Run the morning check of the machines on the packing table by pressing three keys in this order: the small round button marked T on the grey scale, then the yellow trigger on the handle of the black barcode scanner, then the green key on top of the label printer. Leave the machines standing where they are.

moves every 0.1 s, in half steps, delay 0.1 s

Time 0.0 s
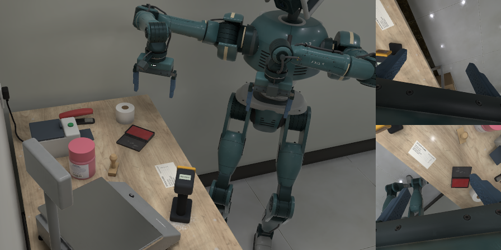C535 R488699573501600500402501519110e474663644 L580695550500600500598500481110e653652555

hold
R500504500 L500504500
R500512500e500512500 L500512500e500512500
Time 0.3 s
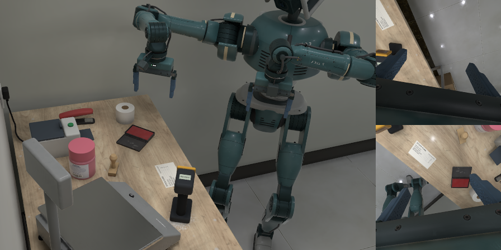C535 R488699573501600500402501519110e474663644 L580695550500600500598500481110e653652555

R500524500e500526500 L500524500e500526500
R500536500e500538500 L500536500e500536500
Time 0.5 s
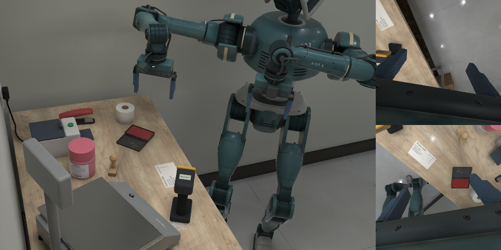C535 R488701574501600500402501519110e474664644 L580697550500600500598500481110e654653555

R500546500e500542500 L500546500e500542500
R500554500e499546501 L500554500e501550499
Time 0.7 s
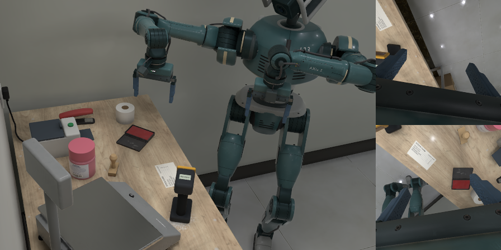C535 R488706573501600500402501519110e474668644 L580701550500600500598500481110e654657555

R500550500e499546501 L500550500e501548499
R500542500e500542500 L500542500e500542500
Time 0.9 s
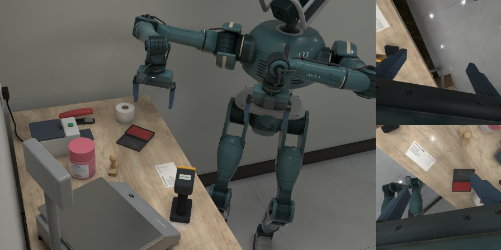C535 R488712574501600500402501519110e474673644 L580707550500600500598500481110e654662554

R500540500e500542500 L500540500e500540500
R500538500e500540500 L500538500e500538500
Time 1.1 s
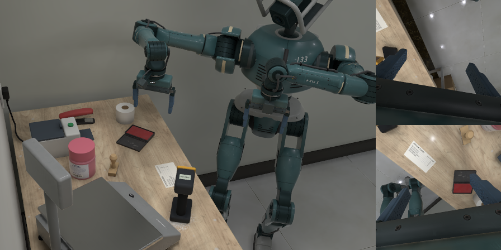C535 R488716574501600500402501519110e474678645 L580712550500600500598500481110e654667554

R500540500e500538500 L500538500e500538500
R500538500e500538500 L500538500e500538500
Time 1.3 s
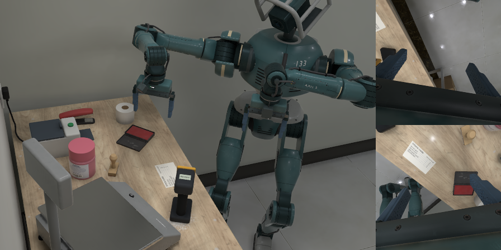C535 R488720574501600500402501519110e474682644 L580716550500600500598500481110e654671554

R500536500e500538500 L500536500e500538500
R500536500e500538500 L500538500e500538500
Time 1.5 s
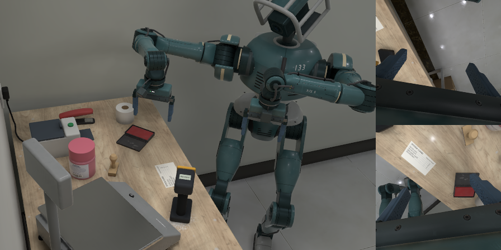C535 R488724574501600500402501519110e474686645 L580720550500600500598500481110e654675554

R500538500e500538500 L500538500e500538500
R500538500e500536500 L500538500e500538500
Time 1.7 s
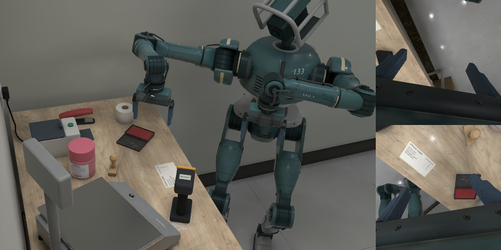C535 R488728574501600500402501519110e474691645 L580724550500600500598500481110e654680554

R500536500e500536500 L500536500e499538501
R500538500e500540500 L500540500e499540501
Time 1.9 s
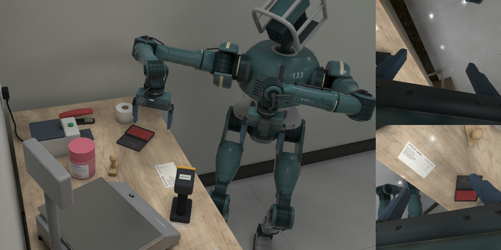C535 R488733574501600500402501519110e474695645 L580728550500600500598500481110e654684554

R500542500e500544500 L500542500e500542500
R499538499e501540499 L500536500e499540501
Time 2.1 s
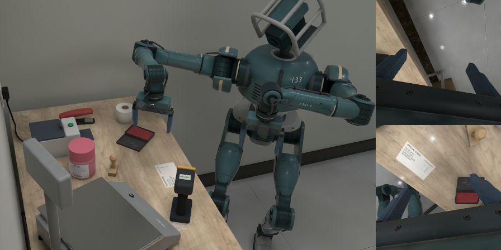C535 R488737574501600500402501519110e474699645 L580733550500600500598500481110e654688554

R500526500e501534499 L500526500e499532501
R500512500e501520499 L500512500e499518501
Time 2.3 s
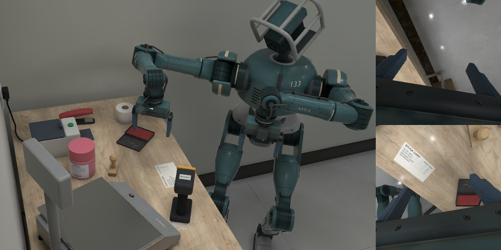C535 R488741573501600500402501519110e474703644 L580737550500600500598500481110e654693554

hold
hold
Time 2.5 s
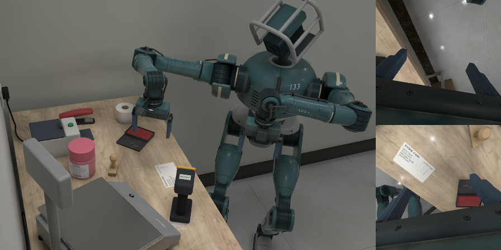C535 R488741573501600500402501519110e474706644 L580737550500600500598500481110e654695555

hold
hold
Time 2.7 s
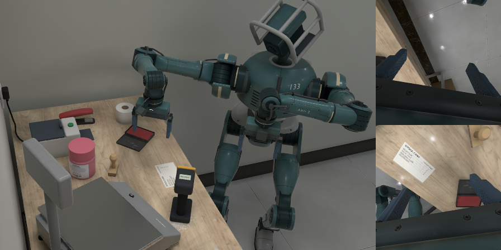C535 R488741573501600500402501519110e474706644 L580737550500600500598500481110e654695555

R500502497500500500460 L499502499501498501466
R499500477497504503460 L493506496506494505500
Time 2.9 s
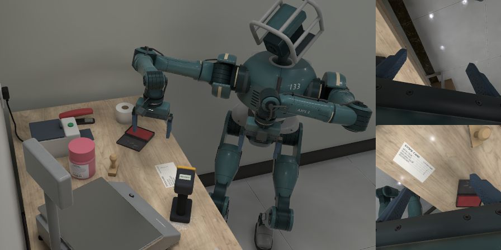C535 R488742573501600500402501519108e474706644 L580737550500600500598500481110e654695555

R498498455496510504460 L487510491510488509500
R496496431493514507460 L481514485518482513500
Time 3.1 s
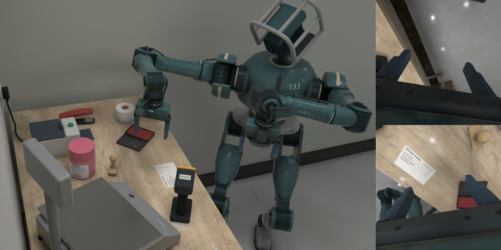C535 R488741570500600499402500521090e474705643 L579738550498600502599503484094e654696554

R494496418492518509460 L477516484522476517500
R492496411491520510460 L474516481522474520500
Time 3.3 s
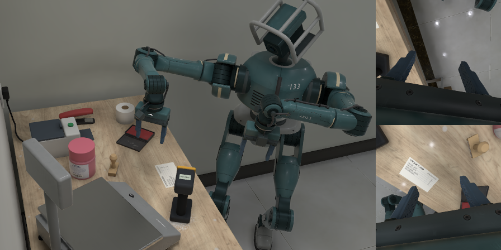C535 R487741562497600497404498527072e475703637 L577740548492599509599509492077e654698554

R493500410491518510460 L474516481522474520500
R492502411491518510460e530476432 L472516483522476520500
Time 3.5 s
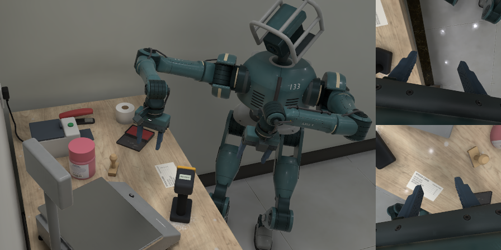C535 R486741553493600494406495534054e478700630 L574741546483597516599517503076e655702553

R489506411491518510460 L472516483522476520500
R488510413488520510460 L474514481525476520500
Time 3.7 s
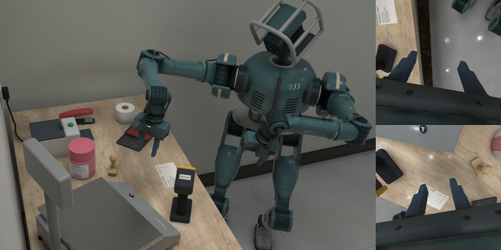C535 R485741543489599492409493541036e481697623 L571743544474594522596523513076e656706552

R488518413488520510500 L472512480525476520500
R485528419491518510500 L471514479522474520500
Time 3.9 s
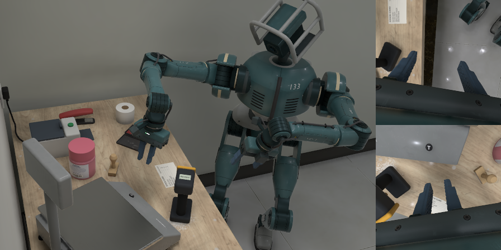C535 R484742534485598489412492548018e484696615 L568745542465589528593529524076e656710551

R483538427491518510500 L472512480521474519500
R484542450492514509500 L479510484518480516500
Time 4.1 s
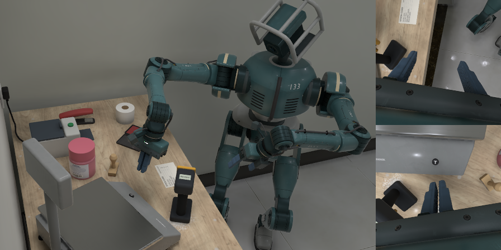C535 R483746525480597487416490554000e489697608 L565746540456584531587533536076e657714551

R487538472495510506500 L485506489513486512500
R491522489496506504500 L491502495
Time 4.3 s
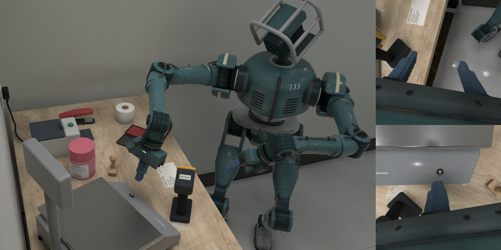C535 R481750520477596486419489558000e491699603 L563747538449579533583535544076e658718550

L496502499501498501500
hold
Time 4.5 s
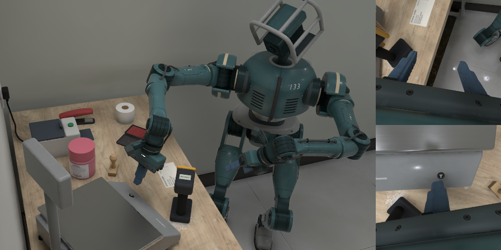C535 R480752520475596485421489560000e492700602 L562747538447578533581536546076e658719550

hold
R496524507499500499500
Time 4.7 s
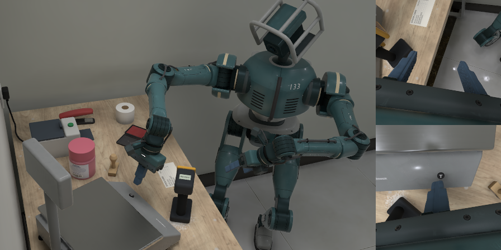C535 R480752520475596485421489560000e492700602 L562747538447578533581536546076e658719550

R494550516
R491558513 L500500500
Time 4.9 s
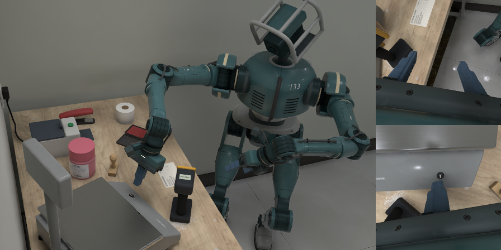C535 R480755521476596485421489560000e491701603 L562747538447578533581536546076e658719550

R490550505
R491536498e501506496
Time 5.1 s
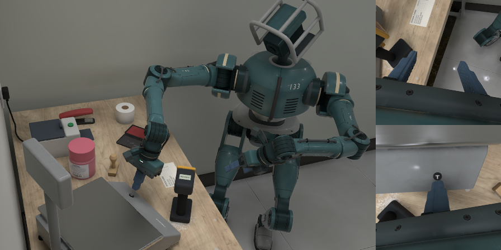C535 R479761522476596485421489560000e489703605 L562747538447578533581536546076e658719550

R491524495e504504493
R494514495
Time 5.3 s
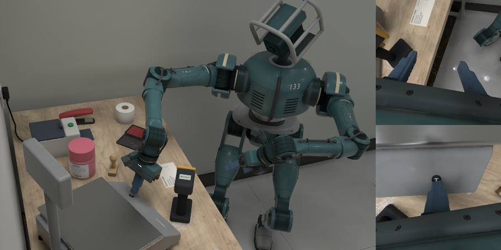C535 R478765522476596485421489560000e489705604 L562747538447578533581536546076e658719550

R494516495
R493516493
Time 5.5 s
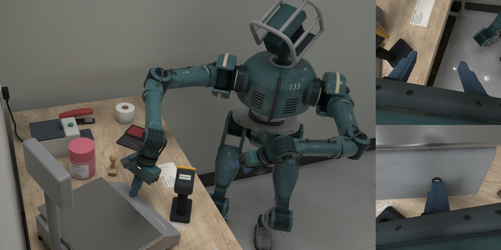C535 R477766521476596485421490560000e489705604 L562747538447578533581536546076e658719550

R490522491
R490524491
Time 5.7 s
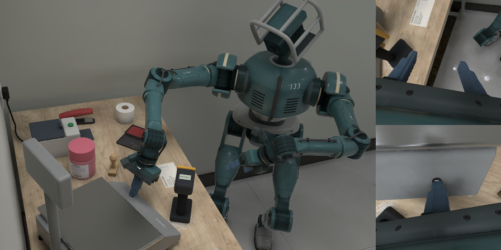C535 R477766521476596485421490560000e490706603 L562747538447578533581536546076e658719550

hold
hold
R493500502 L491506492506494503500
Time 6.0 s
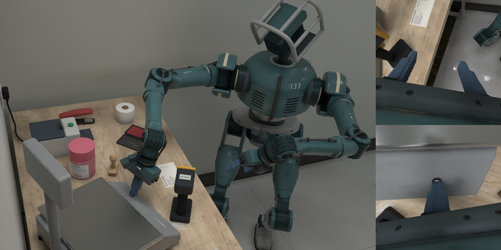C535 R477766521476596485421489560000e490706603 L562747538447578533581536546076e658719550

R495472514501502499500 L485506486512488508500e506508500
R487440537500508497500 L482506484515484514500
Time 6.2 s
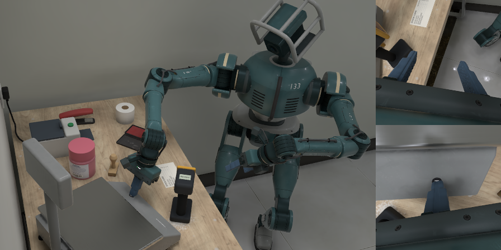C535 R477766521476596485420489560000e490706603 L562747538446577533580536548076e658720550

R483418557498514496500 L479506484518480516500
R466424569498518496500 L475510480522478517500
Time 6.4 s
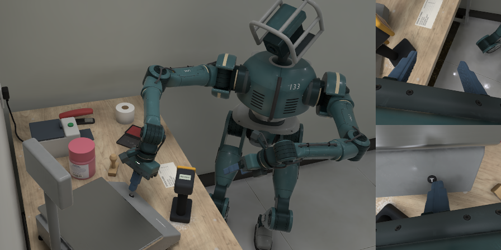C535 R476760525477596486422490562000e488703607 L560748536440573534576537554076e659721550

R454436574500518494500 L474510478522478517500
R445444577501516496500 L475508480519478518500
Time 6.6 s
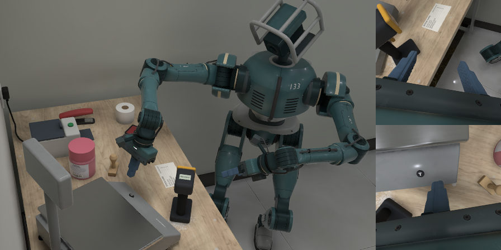C535 R473752532477596487426492567000e484700614 L557749534433566535569537563076e659725551

R441452579501516496500 L477510481519478518500
R437460578501518496500 L475510480521476519500
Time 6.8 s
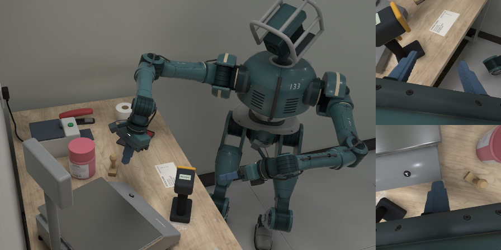C535 R467746540478597488430493571000e481699621 L554750532426559533561536571076e659729551

R434466578500518494500 L475508480521476519500
R430470577500518494500 L475508480519478518500
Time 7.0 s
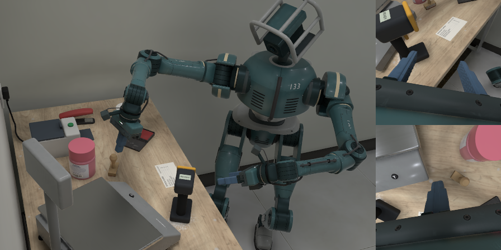C535 R460741549479597489435494575000e478700628 L552751530420551531552534578076e659733552

R428474578501518496500 L476508478519478518500
R425478578501518496500 L474508478522478517500
